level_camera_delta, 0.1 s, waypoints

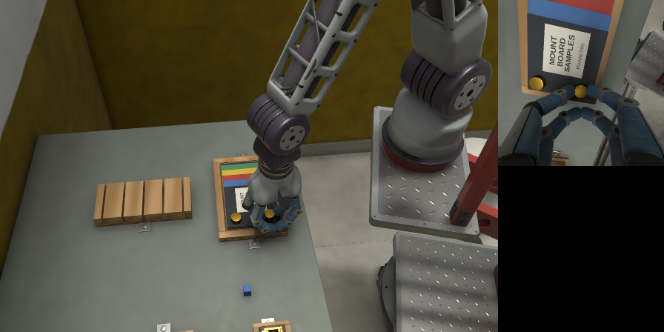R 45 758 541, 0 100 -1, 95 0 31, 15, tips 19 -15 147, 18 16 146, -18 5 143, -18 -6 143. Base. Camera 1660, 0 74 67, 100 0 0

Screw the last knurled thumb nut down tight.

R492500499501554499485t500515494i500480492m500491495r500509496 B500500501
